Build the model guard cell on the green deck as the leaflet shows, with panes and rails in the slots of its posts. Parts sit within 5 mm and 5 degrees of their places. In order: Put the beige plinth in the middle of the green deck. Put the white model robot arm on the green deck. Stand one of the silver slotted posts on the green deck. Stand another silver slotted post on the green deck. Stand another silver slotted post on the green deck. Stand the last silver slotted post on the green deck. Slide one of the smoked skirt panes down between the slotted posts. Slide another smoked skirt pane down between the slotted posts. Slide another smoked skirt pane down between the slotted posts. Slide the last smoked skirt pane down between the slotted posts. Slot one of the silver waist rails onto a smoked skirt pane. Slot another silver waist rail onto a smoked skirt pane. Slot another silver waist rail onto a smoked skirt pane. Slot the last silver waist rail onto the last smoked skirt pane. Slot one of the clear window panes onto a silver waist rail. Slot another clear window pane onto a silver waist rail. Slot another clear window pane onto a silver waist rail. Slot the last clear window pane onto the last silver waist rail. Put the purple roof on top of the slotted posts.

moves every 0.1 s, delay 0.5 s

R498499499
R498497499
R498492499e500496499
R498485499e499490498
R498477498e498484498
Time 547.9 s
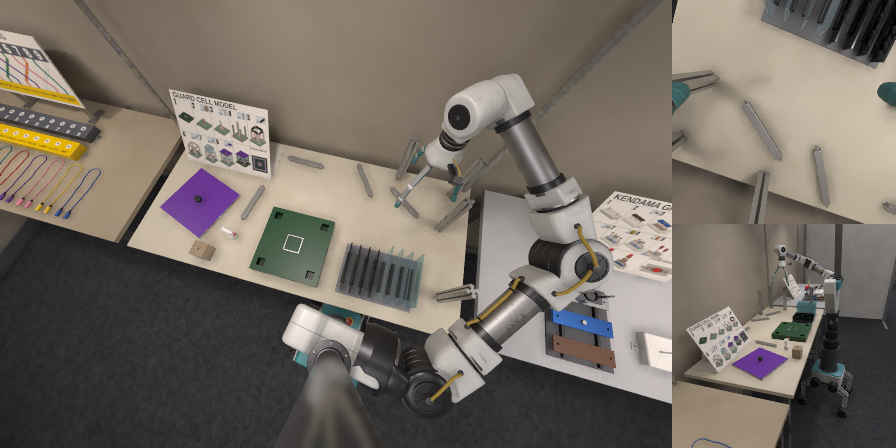C569 R564657337500600500409500541175t500404700i583548700m417548700e615617272 E524569

R498471498e497479498
R498468499e497475498
R498468500e497473497
R498470500e498473497
R498470500e498473497
R499472500e499474497
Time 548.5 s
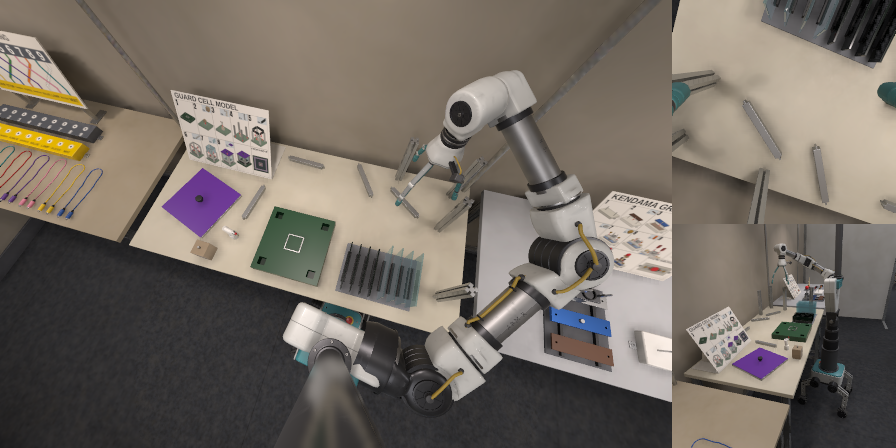C569 R566655339500600500409500541175t500404700i583548700m417548700e616617274 E524569

R499471500e499474498
R499471499e500474498
R498469499e499472498
R498471499e500474498
R498472500e500475499
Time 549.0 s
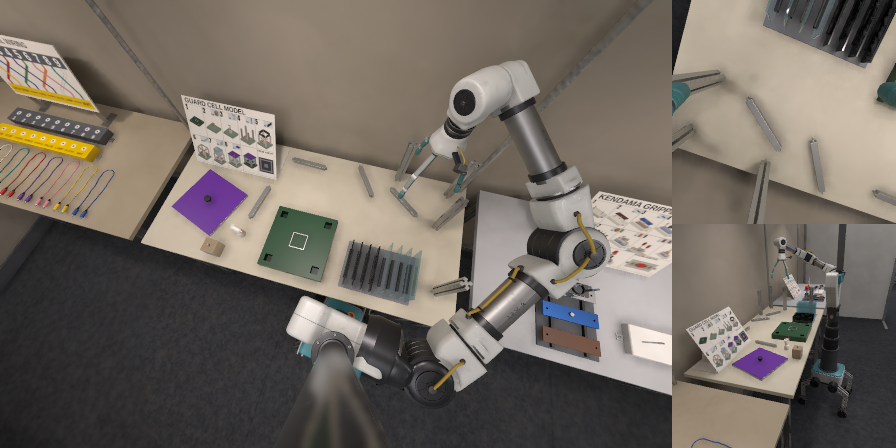C569 R568655344500600500409500541175t500404700i583548700m417548700e616616278 E524569

R499472500e500475499
R499472500e500475499
R498473500e501476499
R498472499e501475500
R498472500e501474500
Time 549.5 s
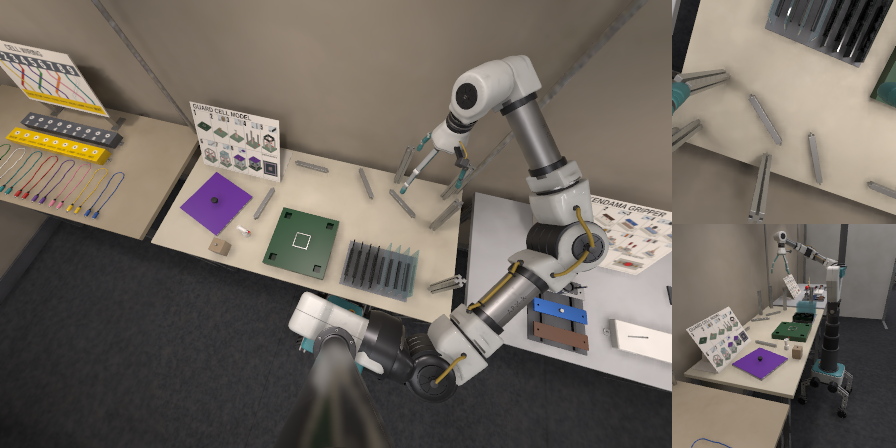C569 R569655347500600500409500541175t500404700i583548700m417548700e617616281 E524569

R498474499e502475499
R498479499e503480500
R498486499
hold
hold
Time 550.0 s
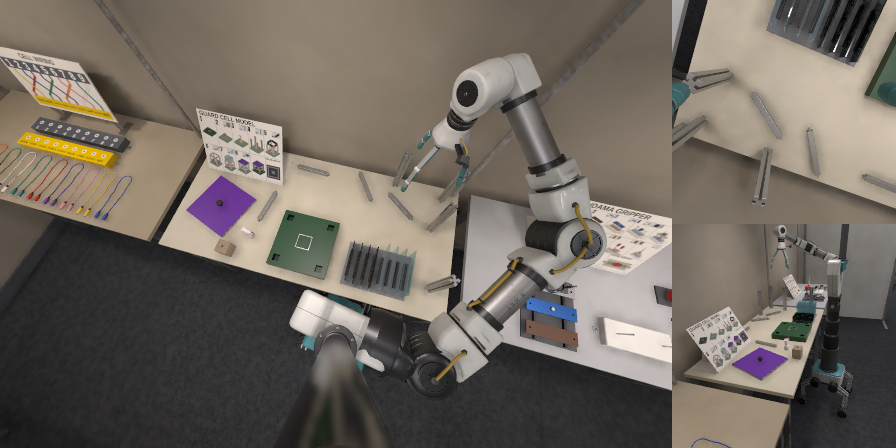C569 R570655349500600500409500541175t500404700i583548700m417548700e617617283 E524569

hold
hold
B501503507
B501509518
B502515532
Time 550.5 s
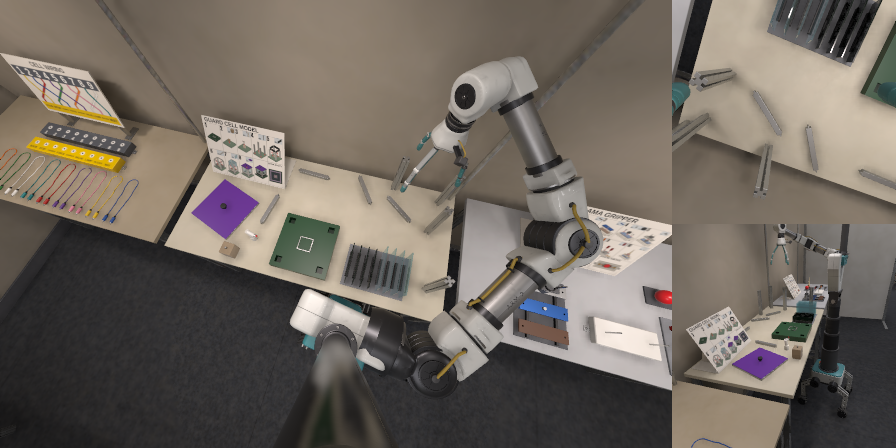C569 R570657350500600500409500541175t500404700i583548700m417548700e618620284 E524569

B503522544
B504527555
B504531564
B504534572
B504536577
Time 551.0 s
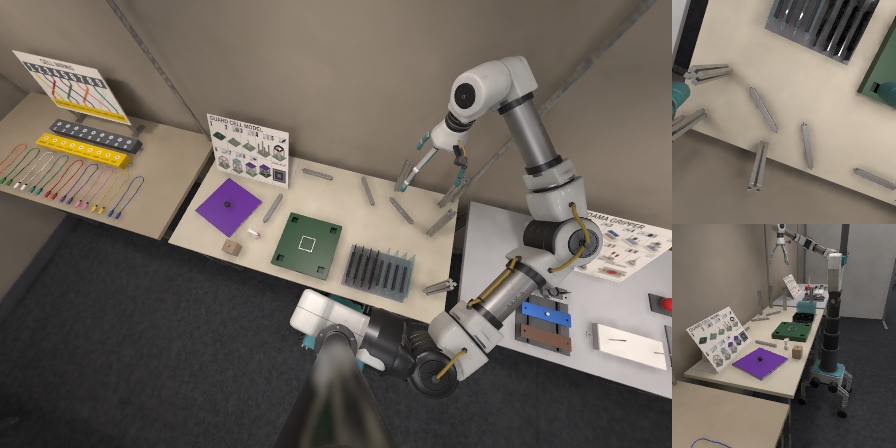C569 R569657351499600501409499541175t500404700i583548700m417548700e614620286 E524569

B504537579
B503536578
B503535575
B504533570
B504530562
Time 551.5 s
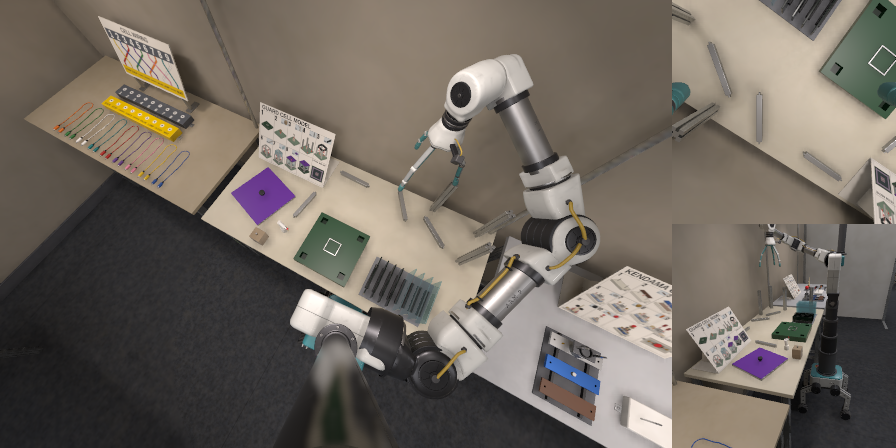C569 R568657350500600500409500541175t500404700i583548700m417548700e615619285 E524569

B503525553
B502519542
B502513529
B501507515
hold
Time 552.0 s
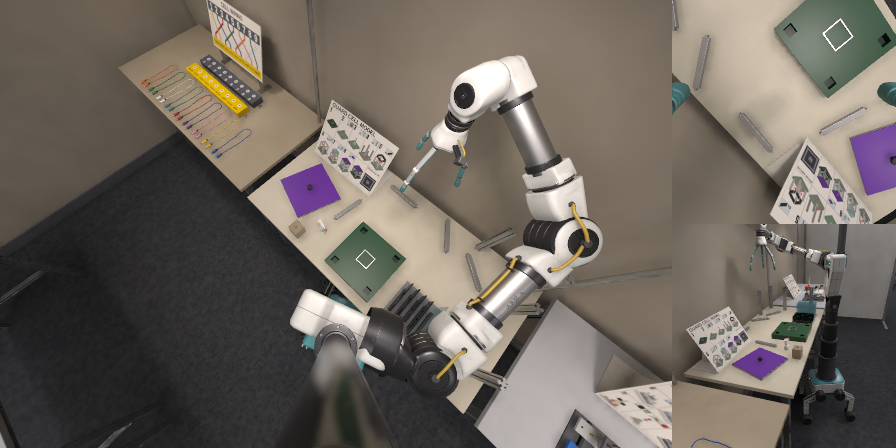C569 R570657349500600500409500541175t500404700i583548700m417548700e618620283 E524569

hold
hold
hold
hold
hold
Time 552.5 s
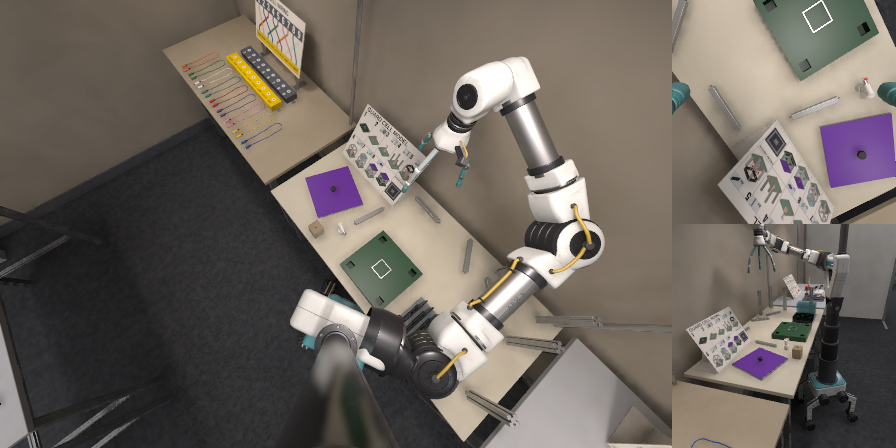C569 R572657349500600500409500541175t500404700i583548700m417548700e620620282 E524569

hold
hold
hold
hold
R490506499500497500500t500503500i497499500m503499500e500498499
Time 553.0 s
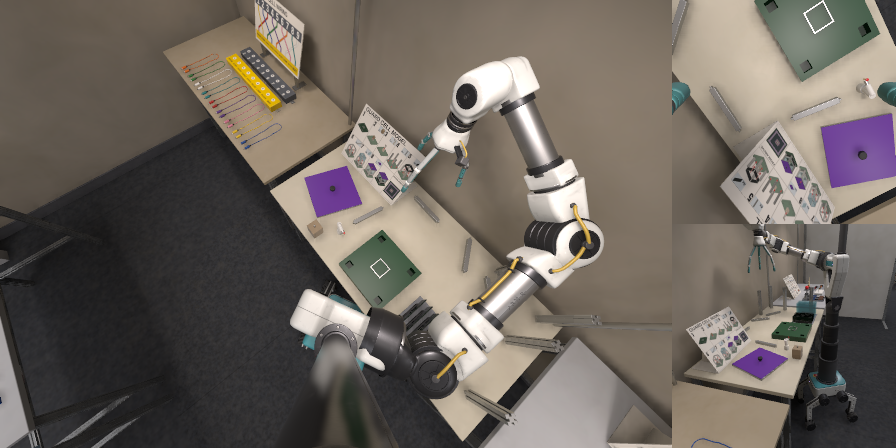C569 R570657350500600500409500541175t500404700i583548700m417548700e618620283 E524569

R480515499500494500500t500509500i492496500m508496500e499496499
R467527499500490500500t500512500i490494500m510494500e495491501
R457536499500487500500t500511500i491494500m509494500e492489503
R449543498500484500500t500511500i491494500m509494500e488495510
R445547498500483500500t500511500i491495500m510495500
R443549498500482500500t500511500i490495500m510495500
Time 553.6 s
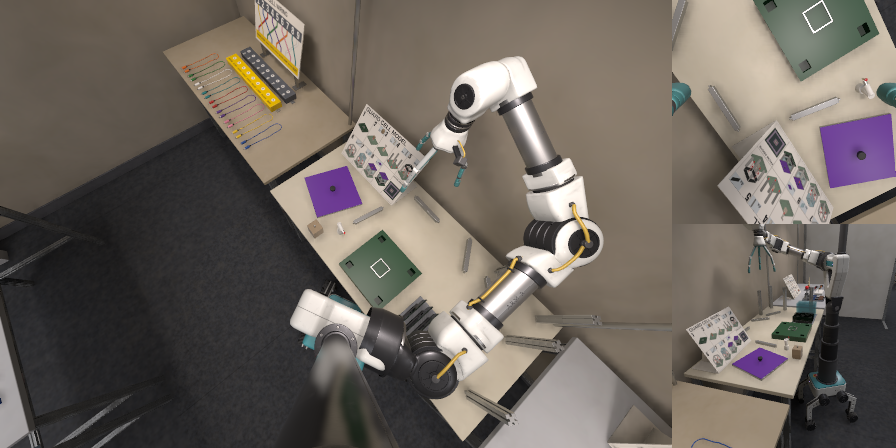C569 R567660350500600500407500537166t500411700i577545700m423545700e617619284 E524569

R443550499500482500500t500511500i490495500m510495500
R442550499500481501500t500511500i490494500m509494500
R441550498500481501500t500511500i491494500m509494500
R442549498501481501500t500511500i490494500m510494500
R442550498501481501500t500511500i490494500m510494500
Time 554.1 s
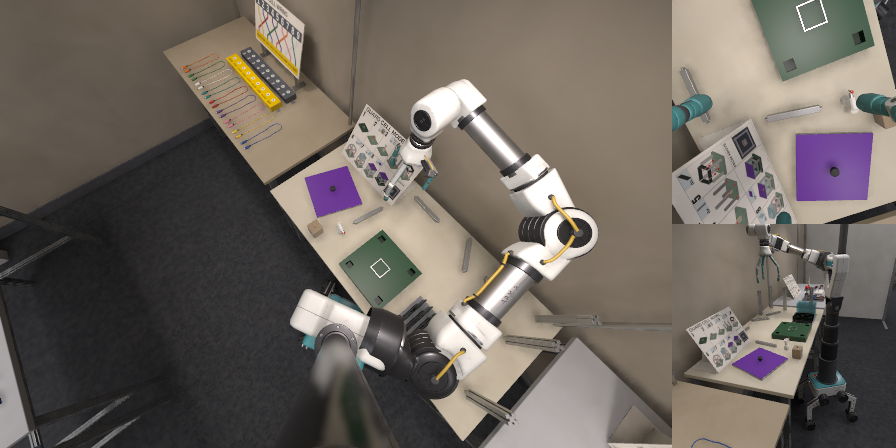C569 R550675349501600500402501519133t500427700i564537700m437537700e612618289 E524569

R442550498501482500500t500503500i496498500m504498500
R442550498500482500500t500514498i483490498m517490498
R442549498500482500500t500502500i498499500m502499500e463533526
R442550498500481501500t500512499i486492499m514492499
R442550498501481501500t500495501i506504501m494504501
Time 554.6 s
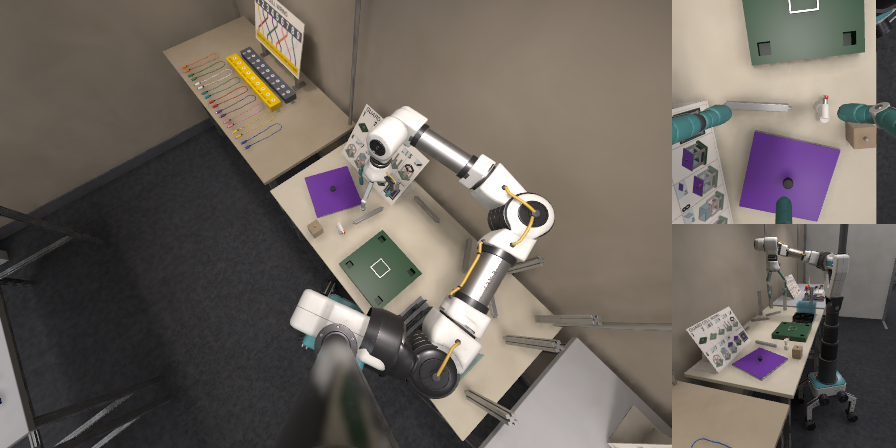C569 R525698349500600500400500490094t500447700i546527700m453527700e601627300 E524569

R443551498501482500500i505503500
R444552498501482500500
R447554498501483500500
R451558498500484501500
R457560498500486501500
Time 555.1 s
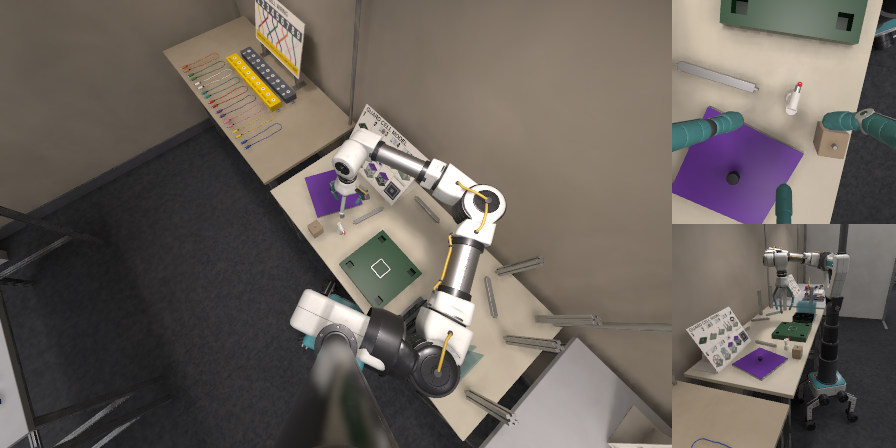C569 R505716348500600500405500468071t500456699i535520699m465520699e585639311 E524569

R465561498501489500500
R473557499501492500500
R483548499
R491536499
R496522499501499501500
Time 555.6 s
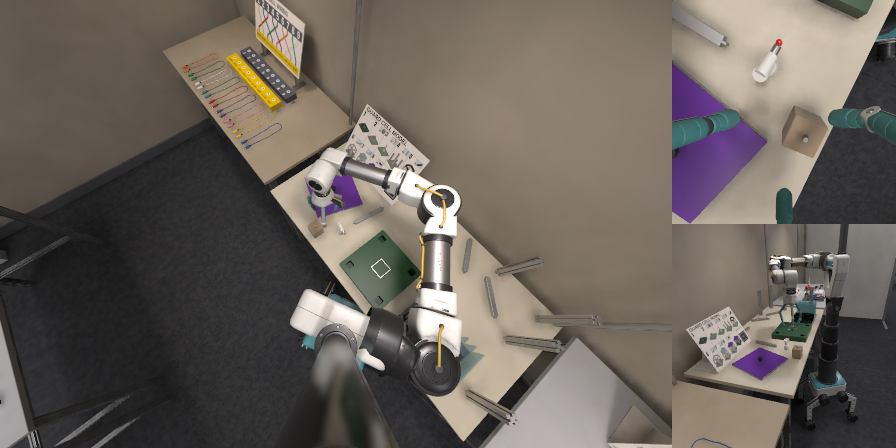C569 R486738348500600499415500447088t500450700i544525699m457525700e567652317 E524569

hold
hold
hold
hold
hold
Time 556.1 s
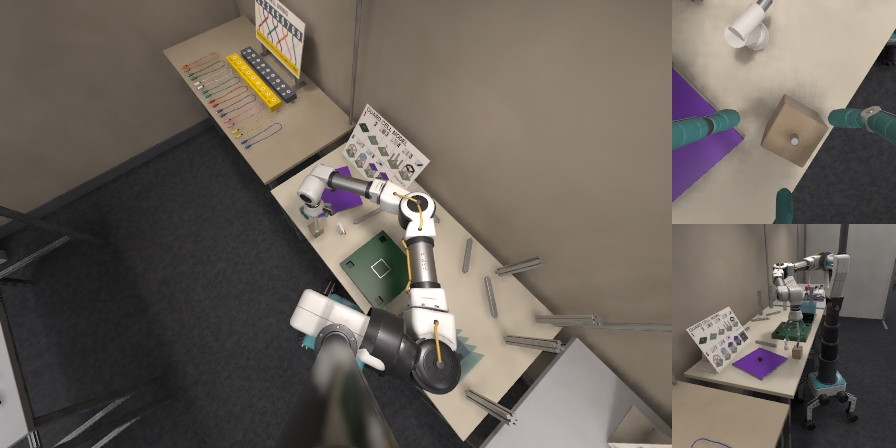C569 R479757348500600500419500441088t500450700i544525699m457525700e559663317 E524569

hold
hold
R499498499
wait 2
R497508499
R496517499500500499500
R496527499
R497531499
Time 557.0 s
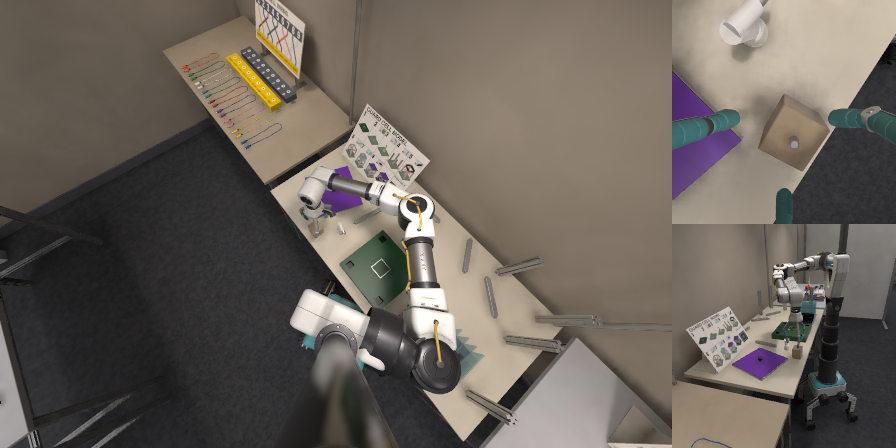C569 R479758348500600500420500441088t500450700i544525699m457525700e560663317 E524569

R498528499
R499523499
R500514499
hold
R499502499
